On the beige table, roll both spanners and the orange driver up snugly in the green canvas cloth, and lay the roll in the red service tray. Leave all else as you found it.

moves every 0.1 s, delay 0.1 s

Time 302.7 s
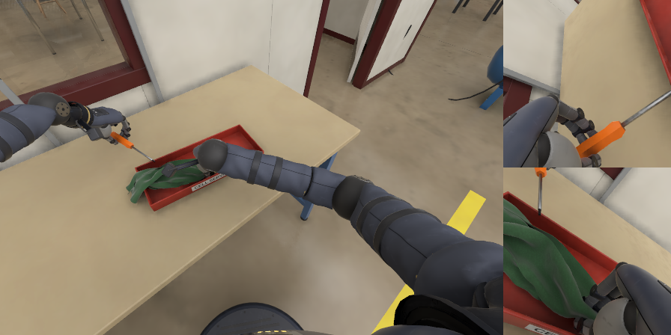C553 R464642353498600505460495591000t515535625i521551626m503549626r488547621l472588610e553604307 L393627377481598512453501412014t514470624i524441625m506440624r490457556l478458551e378564274

L498488496500483499500
L497494495500482499500
L496500495500482500500
L496503494500482499500
L496503493500482499500
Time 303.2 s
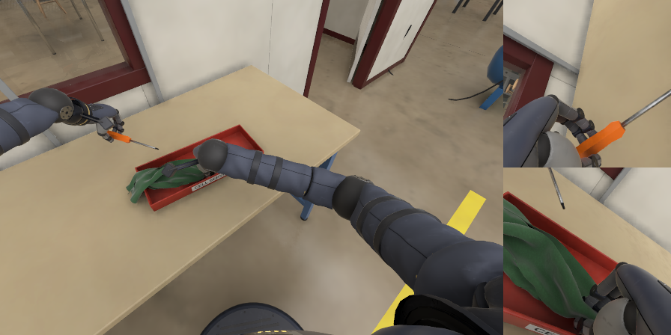C553 R464642353498600505460495591000t515535625i521551626m503549626r488547621l472588610e553604307 L391624375479598506480502402014t515470624i524441625m506440624r490457556l478458551e376561272

L495503493500481499500
L496503494500481499500e501497502
L496503495500482499500
L496502494500482500500
L495503493500482500500
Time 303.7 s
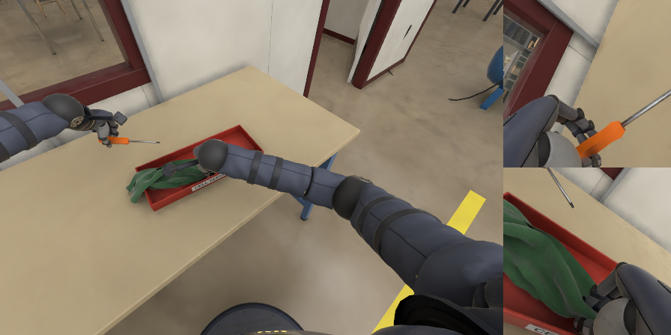C553 R464642353498600505460495591000t515535625i521551626m503549626r488547621l472588610e553604307 L389626371480598500514502401014t515470624i524441625m506440624r490457556l478458551e376561272

L496503494500482499500
L496504494500482499500
L496505494500482499500
L497511495500484499500
L498517497500487500500
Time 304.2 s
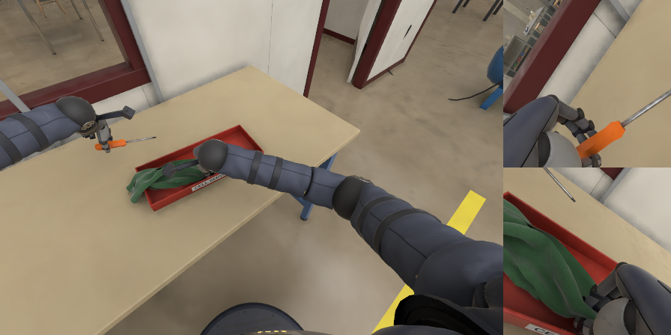C553 R464642353498600505460495591000t515535625i521551626m503549626r488547621l472588610e553604307 L387629367484598493548502412014t515470624i524441625m506440624r490457556l478458551e378564275

L499522499500490500500t505478493
L500524500500492500500
L499521500500494500500e508508508
L500517500500496500500e506506505
L500513500e504505503
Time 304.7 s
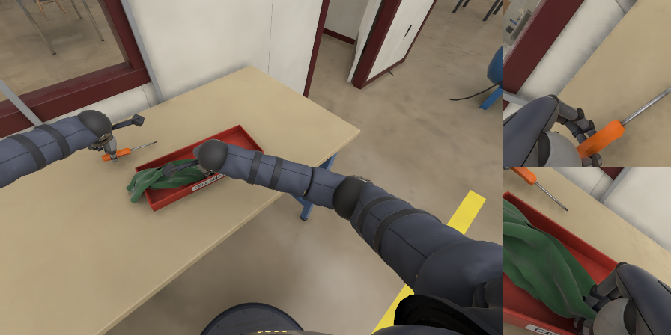C553 R464642353498600505460495591000t515535625i521551626m503549626r488547621l472588610e553604307 L386640367485598491559502420014t515470624i524441625m506441624r490457556l478458551e382568278

L501510499
L500506499
hold
hold
hold
hold
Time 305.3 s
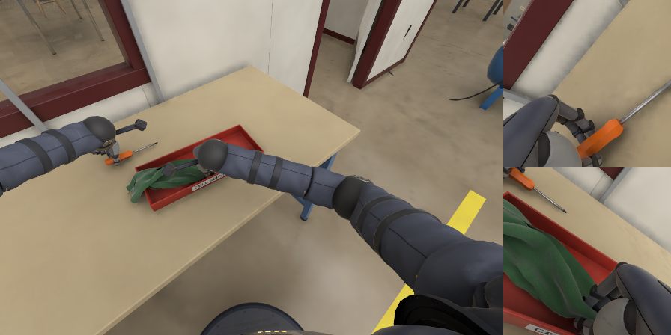C553 R464642353498600505460495591000t515535625i521551626m503549626r488547621l472588610e553604307 L386643367485598491560502420014t516470624i524441625m506441624r490457556l478458551e383570279

hold
hold
hold
hold
hold
hold
Lt503479493
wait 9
Lt502479493
hold
hold
hold
hold
hold
Lt502480493i497512496m499508497
Lt501490497i499506498m500504498
L500499500t500501500i501500500m501500500
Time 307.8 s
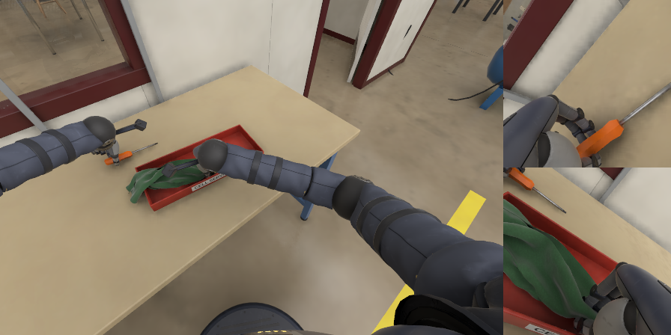C553 R464642353498600505460495591000t515535625i521551626m503549626r488547621l472588610e553604307 L386643367485598491560502420014t515469624i524441625m506440625r490457556l478458551e383570279

Lt500502500i500499500m500499500
Lt500502500i500497500m500497500
Lt500503500i500496500m500496500
Lt501508500i500489500m500490500r500501502l500501502
Lt501508500i500490500m500490500r500503504l500501503
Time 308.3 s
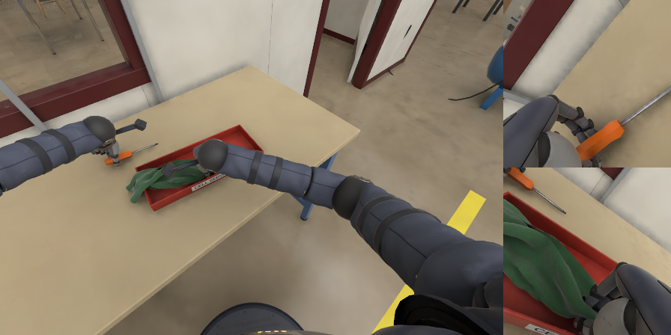C553 R464642353498600505460495591000t515535625i521551626m503549626r488547621l472588610e553604307 L386643367485598491560502420021t514473624i525438625m507437625r490457556l478458551e383570279

Lt500505500i499492500r500502506l501502506
Lt500501500r500501504l500501504
hold
Lr500500502l500500502
L501499500
Lr500500502
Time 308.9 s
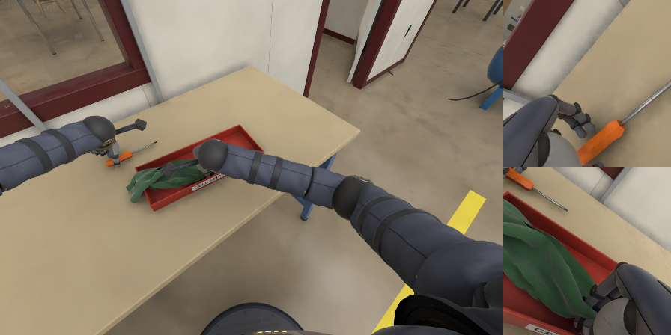C553 R464642353498600505460495591000t515535625i521551626m503549626r488547621l472588610e553604307 L386643367485598491560502420038t515480624i524427625m507427625r490460563l478460557e383570279

Lr500500502l500500502
L500499500r500500502
Li500499500m500499500r500500502
L500493500l501501501
L500484500t500501500i500499500
L501472498t500502500i500499500m500498500
L502463496m500499500
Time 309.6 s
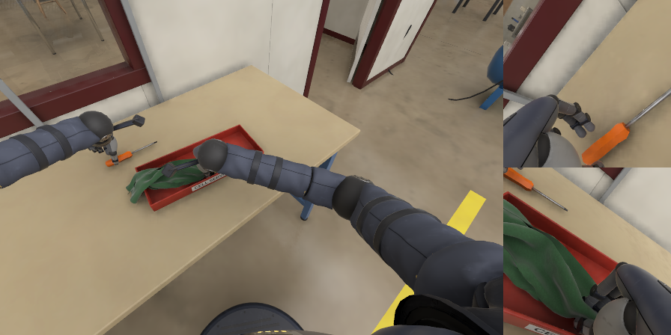C553 R464642353498600505460495591000t515535625i521551626m503549626r488547621l472588610e553604307 L386638367485598491560502420039t515480624i524426625m507426625r490460566l479461560e382568278

L507468485501502499500t500502500i500498500m500498500
L516482470503505497500i500499500e478488474
L521493459504506495500t500502500i500498500m499498500
L523497456504506494500t500501500i500499500
L523500456504506495500t500502500i500498500m500498500
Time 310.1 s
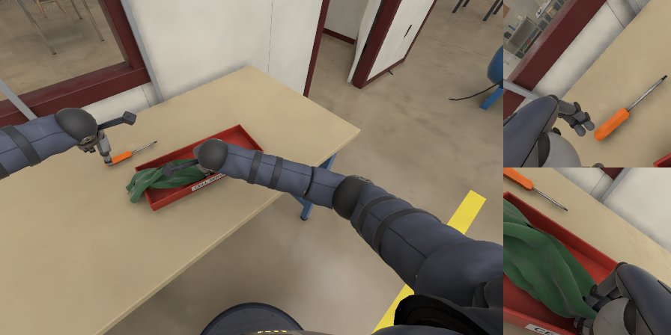C553 R464641353498600505460495591000t515535625i521551626m503549626r488547621l472588610e553604307 L393627354489599497555504416044t515482624i524424625m506424625r490460566l479461560e373562268

L523500457504506495500i500499500m500499500
L521500462503506495500t500502500i500498500m500499500
L517500469502505496500i500499500e492496479
L511501480501503497500
hold
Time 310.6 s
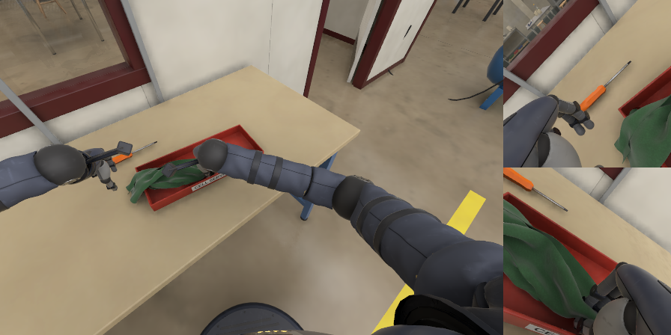C553 R464642353498600505460495591000t515535625i521551626m503549626r488547621l472588610e553604307 L404627335496600504546506412048t515484624i524422625m506422625r490460566l479461560e366562252

L501501498
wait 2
Li500499500
Lt500506501i499492501m500496501r500501503
Lt500515501i498486501m500487501r499500521l501503511
Lt500523500i498478500m499478501r497478548l499493536
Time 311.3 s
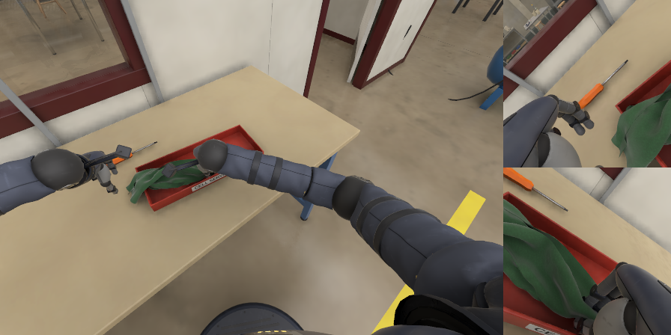C553 R464642353498600505460495591000t515535625i521551626m503549626r488547621l472588610e553604307 L405627334497600504546505411050t515486624i524420626m506421625r490460567l479461560e365562250

Lt500522498i498480498m498477499r497447552l495461547
Lm498484499r498435532l491434530
Lr500458509l494448510
Lr501482498l498472495
Lr500492499l500490495
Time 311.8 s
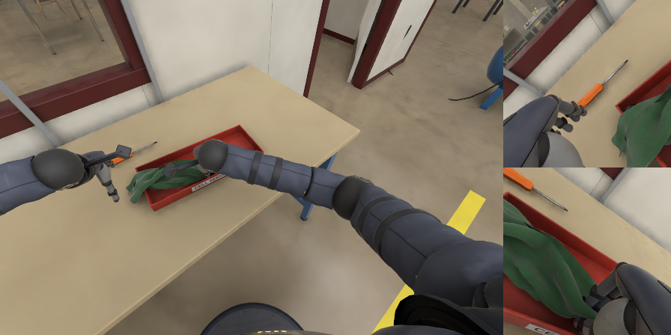C553 R464642353498600505460495591000t515535625i521551626m503549626r488547621l472588610e553604307 L405627334497600504546505411096t515512623i521395624m504394625r487401623l472406607e365562250

Lr500494499l500493496
hold
hold
hold
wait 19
Rt502520493 L501501501501499499500t500496501i500504501m500504500r500504500l500504502
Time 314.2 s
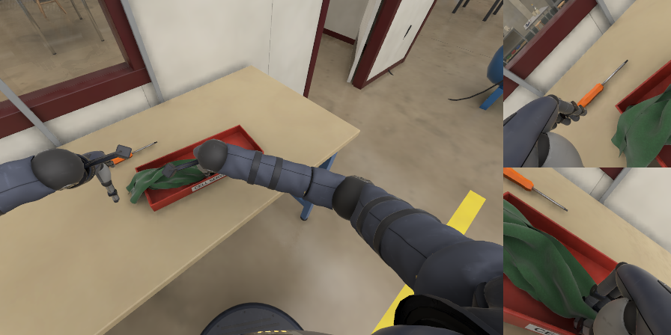C553 R464642353498600505460495591000t515535625i521551626m503549626r488547621l472588610e553604307 L405627334497600504546505411096t515512623i521395624m504394625r488393622l472398603e365562250

R500499500t501513496i499494498m501500498r499505501l500497501 L502503502501498498500t500488501i500512501m500512500r500512500l500510505
Rt500499498i500509500m501512500r499512501l501491501 L502504502501497497500t500486501i500513501r500512500l500511505
R500499500t500489500i500517501m501515500r499521501l502485500 L502503502502497497500t500487501i500511500m500512500r500511500l500512503
R500499500t500486500i500519499m501519500r499518500l501489499 L502503502502497497500t500488500i500510500m500512500r500512500l500512501
Rt500486501m500512499r500512500l500496499 L502503502502497497500t500488500i500511500m500512500r500512500l500512500
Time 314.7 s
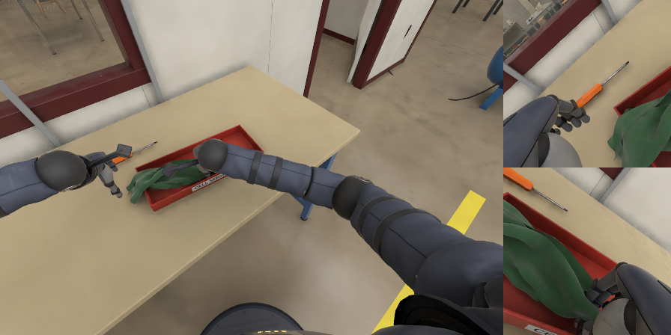C553 R464642353498600505460495591014t515532624i521561626m504561626r487562622l473576610e553604307 L406628335501600507550505414073t515497625i521410626m504408625r488407622l473413609e365563250

R501499499t500490500i500505499m500506499l499500500 L502503502501497497500t500489500i500511500m500512500r500512500l500511500
R501498499r501502500l500499499 L502503502501497497500t500489500i500511500m500512500r500512500l500505500
R500493500 L502503502502497497500t500490500i500512500m500512500r500512500l500505500
R500486500 L502503502502497497500t500491500i500506500m500505500r500505500l500503500
R500482500t500501500 L502503501502497497500t500497500i500505500m500505500r500505500l500503500
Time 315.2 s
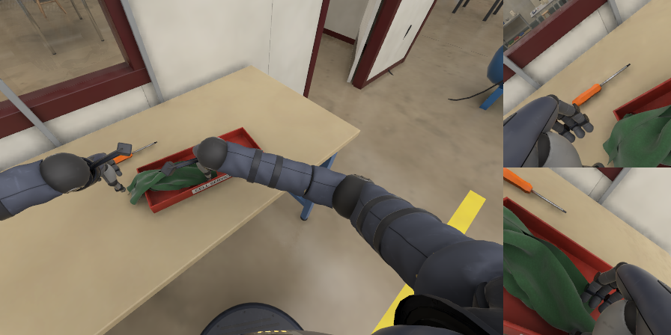C553 R464639353498600505460495591035t515520624i521570625m504570625r488570622l473573609e553604307 L407630336507599510555504417038t515480625i521428626m504427626r488427622l472426609e365564251

R500481500t500503500 L502503501501497497500m500501500
R499481503500499500500t500504500 L502503502501497497500t501495499i500505499m500503499
R497483506500497500500 L502503502502497497500t500498500i500501500m500501500
R495487511500493500500 L502504502502497497500m500501500
R493491515500490500500 L502504502501497497500t500501500
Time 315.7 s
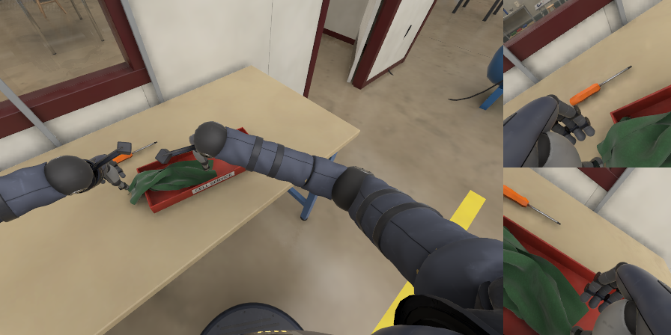C553 R463630354497600505457495590031t515523624i521570625m504570625r488570622l473573609e552600310 L408632337512598513560503420029t515475624i521432625m504430625r488430622l472428609e366565251

R493494516500489500500 L502504502501497497500i500499500
R494495514500490500500 L502503502502497497500
R496497509 L502503501502497497500
L502503501501498497500
R500499500 L502506501501499498500
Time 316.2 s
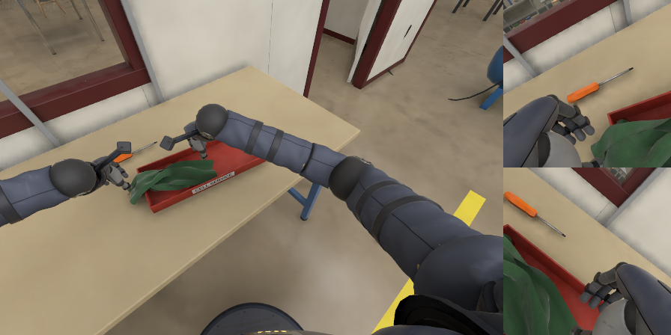C553 R460627361497600504444495583031t515524624i521570625m504570625r488570622l473573609e550595313 L409634338516597516564502423031t515476624i521431626m504430625r488430622l472428609e366567251

L501508500
L500509500
L500509500
L500510500
L500510500
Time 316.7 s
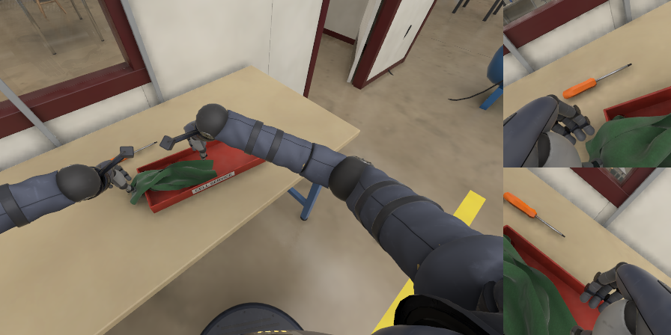C553 R460627361497600504444495583031t515524624i521570625m504570625r488570622l473573609e550595313 L410638339518597517565502424031t515476624i521431626m504430625r488430622l472428609e367569252

L500509500
L500508500
L500505499
hold
hold
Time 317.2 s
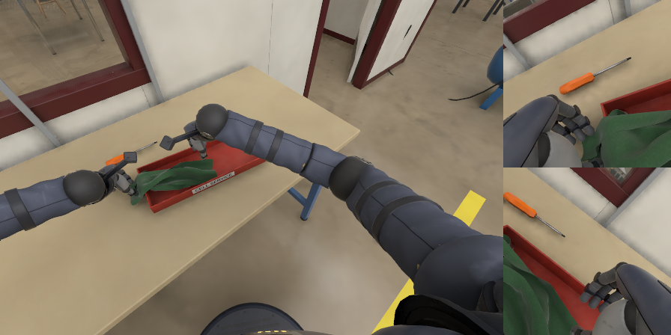C553 R460627361497600504444495583031t515524624i521570625m504570625r488570622l473573609e550596313 L409642338518597517565502424031t515476624i521431626m504430625r488430622l472428609e367571252

hold
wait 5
Lt500495500i500506500m500505500r500505500l500505500
hold
Li500506500m500505500r500505500l500505500
Lt500496500i500506500m500505500r500505500l500505500
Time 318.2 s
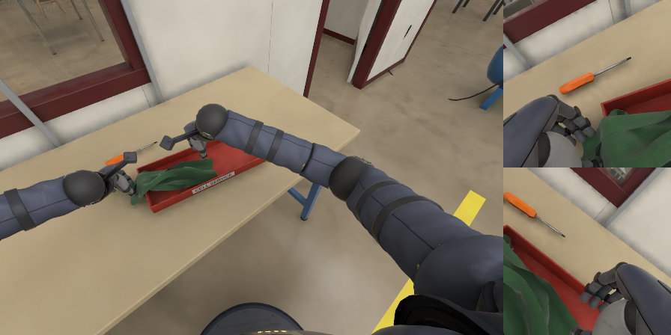C553 R460627361497600504444495583031t515524624i521570625m504570625r488570622l473573609e550596313 L409642338518597517565502424023t515473624i521435626m504434625r488433622l472431609e367571252

Lt500496500i500506500m500505500r500505500l500505500
Li500506500m500505500r500505500l500505500
Lt500496500i500507500m500505500r500506500l500505500
Lt500496500i500506500m500505500r500505500l500505500
Lt500496500i500507499m500505500r500506500l500505500
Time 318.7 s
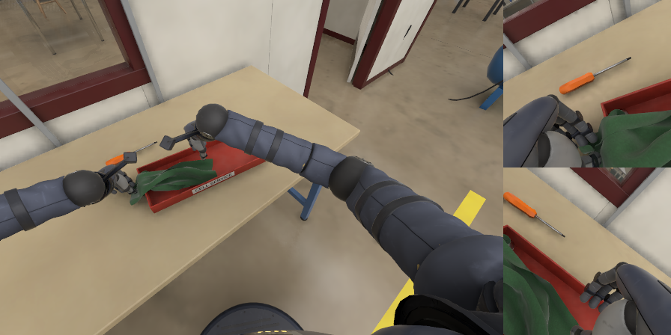C553 R460627361497600504444495583031t515524624i521570625m504570625r488570622l473573609e550596313 L409642338518597517565502424011t515468624i521443626m504441625r488441622l472439609e367571252

Lt500496500i500507499m500505500r500506500l501505500
Lt500496500i500506499m500505500r500506500l501505500
Lt500495500m500506500r500506500l500505500
Lt500494500m500506500r500505499l500505500
Lt500493499m500505499l500505500
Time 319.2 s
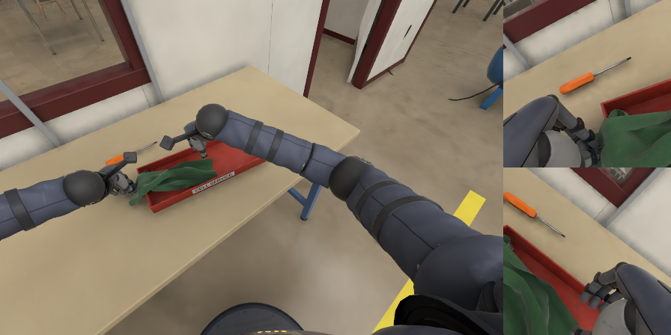C553 R460627361497600504444495583031t515524624i521570625m504570625r488570622l473573609e550596313 L409642338518597517565502424000t515464625i521451625m504448626r488450622l472447609e367571252

Lt500492499
Lt501490497i499505498m500503498
Lt501484494i499509496m500504497
Lt502478491i498512495m501506497
hold
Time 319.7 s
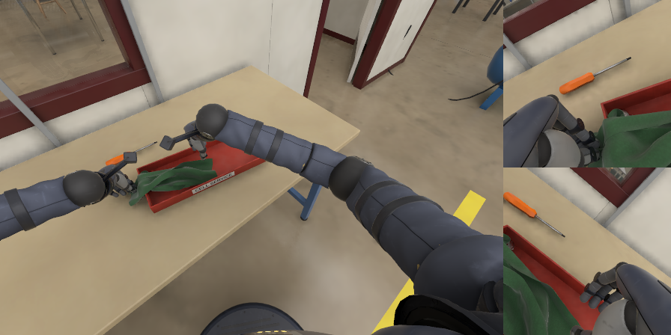C553 R460627361497600504444495583031t515524624i521570625m504570625r488570622l473573609e550596313 L409642338518597517565502424000t515462626i521452625m504452626r488453621l472451609e367571252

hold
hold
Li501510496
hold
Lt506481493
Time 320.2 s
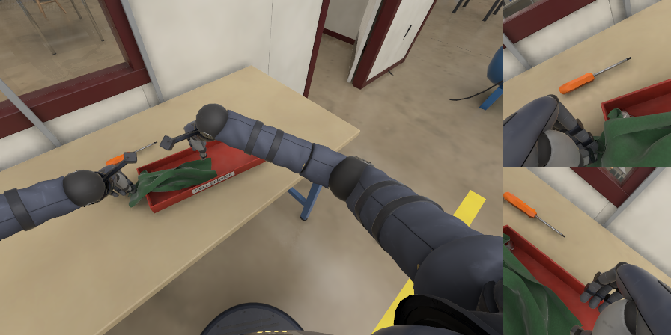C553 R460627361497600504444495583031t515524624i521570625m504570625r488570622l473573609e550596313 L409642338518597517565502424000t511459624i519453624m505453625r488453621l472452609e367571252

hold
hold
hold
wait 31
R500502500t500498500i500502500m500502500r500502500l500501500
R499510500499506499500t500496500i500504500m500504500r500504500l500503500
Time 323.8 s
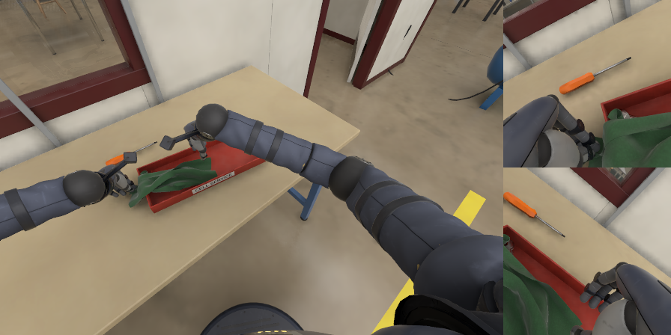C553 R460627361497600504444495583031t515524624i521570625m504570625r488570622l473573609e550596313 L409642338518597517565502424000t511457623i521455624m505450627r488453621l472452609e367571252

R498520501497513498500
R497526501496514498500m500502500
R498527501497512499500e488507495
R499525500499507500500
R500520500
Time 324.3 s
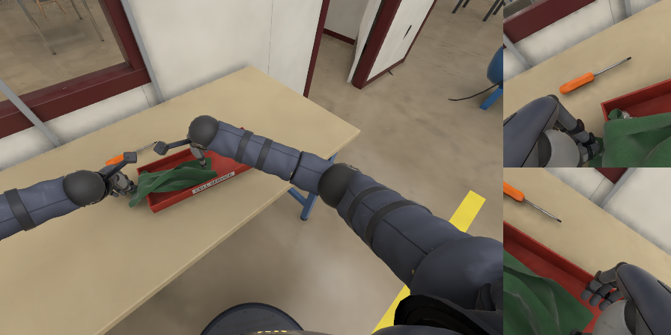C553 R459637361500600500460500592038t515520624i521574625m504574625r488574622l473575609e545598311 L410642338518597517565502424000t511457623i521455624m505450627r488453621l472452609e368571252

R500512500
hold
L500500500
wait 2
R501501500
R500503500
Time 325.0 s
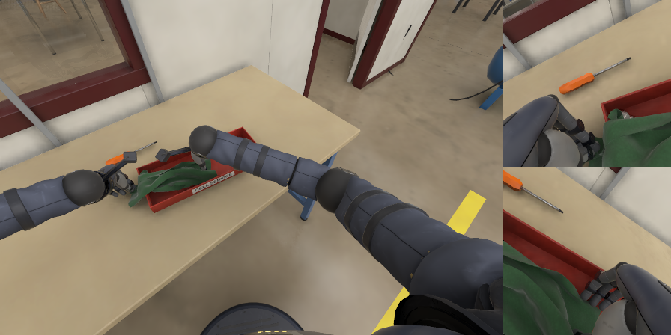C553 R459643361499600500462500592039t515520624i521574625m504574625r488574622l473576609e544600309 L409642339518597517565502424000t511457623i521455624m505450627r488453621l472452609e367571252

R500505500
R500505499
R501506499
hold
hold
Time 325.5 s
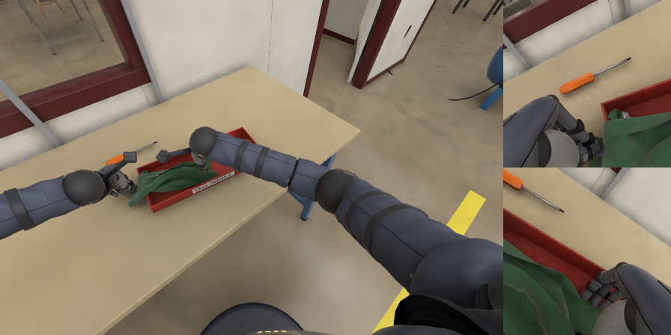C553 R459644362499600500462499592038t515520624i521574625m504574625r488574622l473576609e544601309 L409642339517597517565502424000t511457623i521455624m505450627r488453621l472452609e367571253

R501506500t500502501i500498500m500498500r500497500l500497500
Rt500504500i500496500m500496500r500494500l500494500
Ri500496500m500496500
Rt501505500i500495500m500496500r500494500l500495500
Ri500496500m500496500r500494500l500495500
Ri500495500m500496500r500494500l500495500
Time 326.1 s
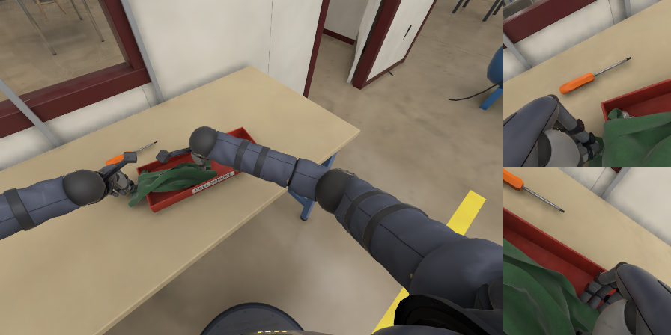C553 R458644362499600500462500592032t514522624i521570625m504569625r488568622l473570609e544601309 L409642339517597517565502424000t511457623i521455624m505450627r488453621l472452609e367571253

Rt501505500i500495500m500496500r500494500l500496500
Ri500495500m500496500r500494500l500496500
R501506501t501506500i500495500m500496500r500494500l500496500
Rt501506500i500495500m500496500r500494500l500496500
R501505501t501506500i500495500m500496500r500494500l500496500
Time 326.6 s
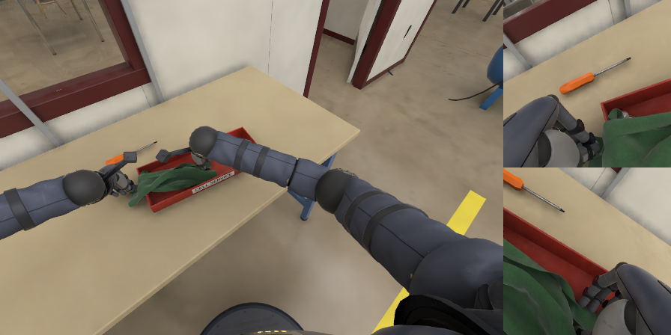C553 R459643362499600500462500592023t514524624i521562625m504563625r488558622l472563609e544601309 L409642339517597517565502424000t511457623i521455624m505450627r488453621l472452609e367571253

Rt500507500i500495500m500496500r500494500l500496500
Rt500507500i500495500m500496500r500494499l500496500
R501506501t500507500i500495500m500496500r500494499l500496500
Rt500507500i500494500m500496501l500496500
Rt501507499i500494499m500496500r500498500l500496500
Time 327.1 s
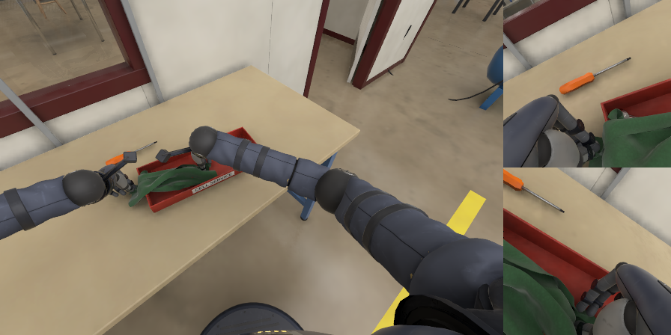C553 R458643362499600500462500592009t514531625i521555626m504557625r487549621l472556609e544601309 L409642339518597517565502424000t511457623i521455624m505450627r488453621l472452609e367571253

Rt501508500i500494499m500495500l500495500
Rt501508500i500495499m500494500l501495500
Rm500495500
Rt501504499i499498500
Rt501512496i499495498m500497498
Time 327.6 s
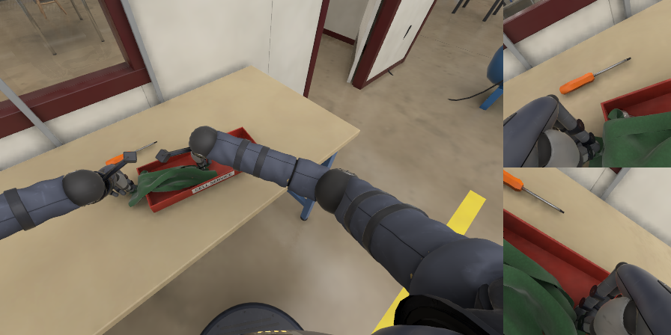C553 R458643362499600500462500592000t515537626i522549625m504550626r487547621l473550609e544601310 L409642339517597517565502424000t511457623i521455624m505450627r488453621l472452609e367571253

Rt502519494i499491497m500496498
Rt503524491i499488495m501495497
R501506500i498488495
Rt502522492
R501506500
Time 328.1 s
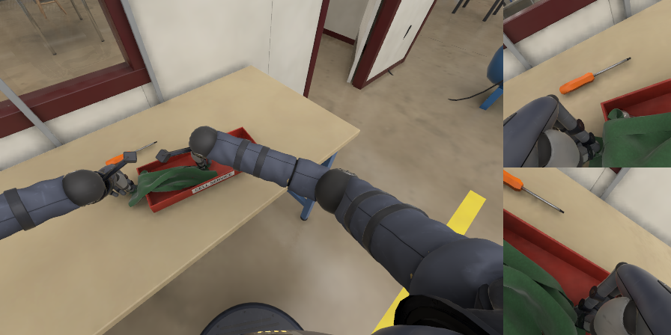C553 R458643362499600500462499592000t515539625i522548625m505550625r487547621l473549609e544601309 L409642339517597517565502424000t511457623i521455624m505450627r488453621l472452609e367571253

hold
hold
R503501501 L500495499
R504496501 L500489497e498491499
R504490502 L501485496499501502500e497490498
R504486502500498500500 L502484495498502504500
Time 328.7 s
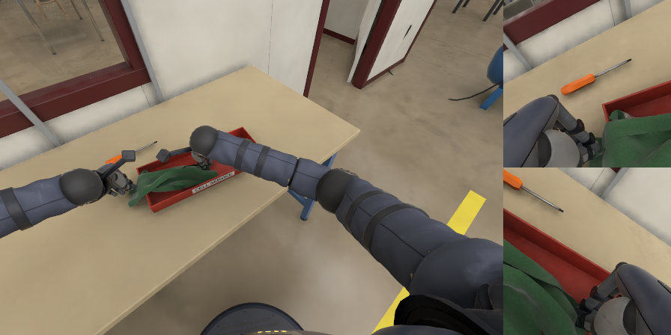C553 R459643361499600500462500592000t514539625i521549625m505550625r487547621l473549609e545600309 L410640338518597517565502424000t511457623i521455624m505450627r488453621l472452609e367569252

R505484501501495500500 L504484494498504505500
R505485501502493500500 L504484494497505506500
R504486501502492500500 L504485494497505507500t504500500i500497501m499501498r500498500l500499500
R505488502502493500500 L504486495497505507500i500495501m499500498r500496500l500496500
R503492501501495500500 L503492497
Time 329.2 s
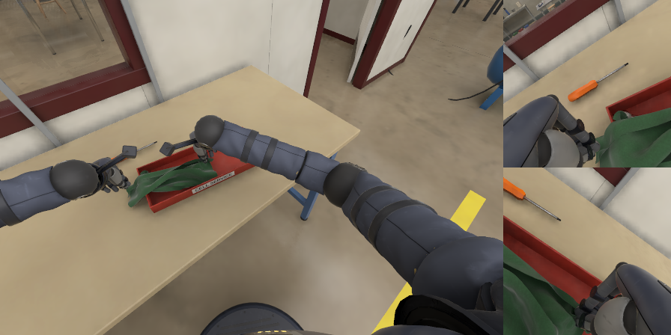C553 R461635362499600502454498589000t514539625i521549625m505550625r487547621l473549609e549598311 L411631335509599512559505419000t511457624i521455624m504450627r488453621l472451609e366566252

L501497499t503498500
Li501497501
hold
Lt503499500i501496501
hold
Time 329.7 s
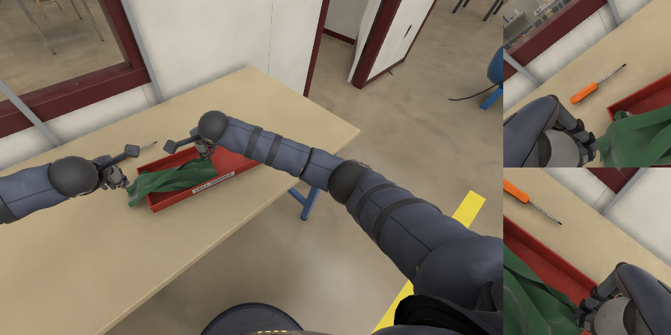C553 R462633363499600503450497586000t514539625i521549625m505550625r487547621l473549609e550597312 L411629334506599510557505418000t511458624i521453624m503448626r488449621l472448609e366565252

Li501496501
Lt503500499
hold
Lt502499499
Lt502497499i501497500m501502499
Li501496501
Lt502498500i502494502l500499500
L500501503499500501500t502505500i501489502m500496500r499494501l499494501
L499503506498500501500t502515501i502482503m500485502r499485501l499486501
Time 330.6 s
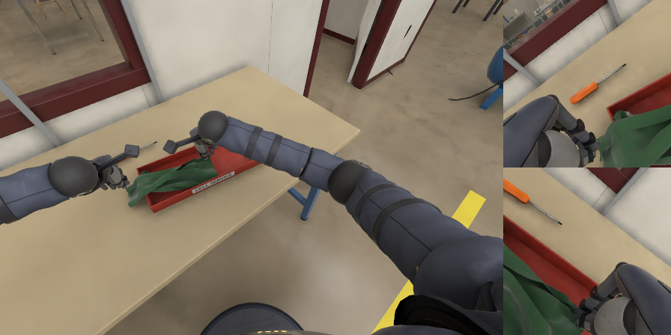C553 R462633362499600503450497586000t514540625i521549625m505550625r487547621l473549609e550597312 L411629334506599510557505418000t511458623i522453624m504449625r488449621l472447609e366565252

L498504507498499501500t501521501i501477501m500481500r500481501l500481500
L498504507498499501500i501480501r501486500l501486499
L499504507498499501500i499486499m500492499r501492499l501491499
L498503507497499501500t501503500i499495498
L498503507
